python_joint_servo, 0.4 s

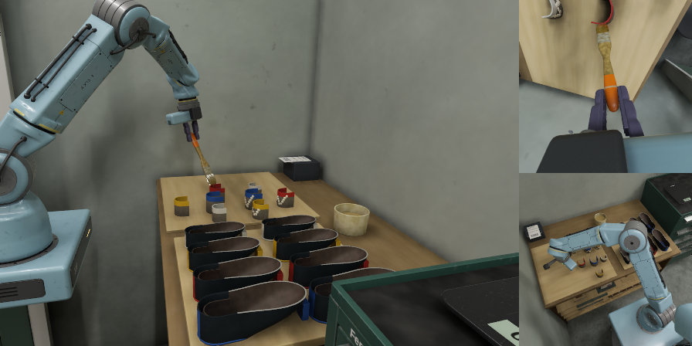R joints -11 36 45 93 -59 71 115, 495 333 202, 17 -3 -98, -90 -41 -15, 16. Torso joints 467. Camera 357 -820 416, 29 92 -28, 96 -29 3
arm.servo_j([-0.184, 0.629, 0.791, 1.630, -1.027, 1.232, 2.014])
arm.gripper.move(0.016)
torso.move(0.467)

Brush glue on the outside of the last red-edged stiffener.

arm.servo_j([-0.095, 0.616, 0.856, 1.753, -1.015, 1.150, 1.771])
arm.gripper.move(0.000)
